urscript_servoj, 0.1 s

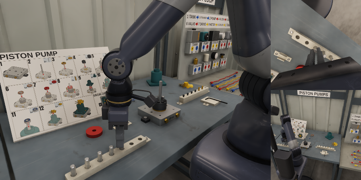R joints -47 33 105 0 42 -3, 318 276 45, 0 0 -100, -76 65 0, 10. Torso joints 524. Base. Camera -19 519 352, 70 -62 -34, -66 -75 1
servoj([-0.8187, 0.5825, 1.8302, -0.0018, 0.7269, -0.0485])
rq_move(231)
set_torso([0.524])
set_base([0.000, 0.000, 0.0000])

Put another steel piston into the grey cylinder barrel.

servoj([-0.8187, 0.5681, 1.8288, -0.0018, 0.7425, -0.0485])
rq_move(255)
set_base([0.000, 0.000, -0.0002])
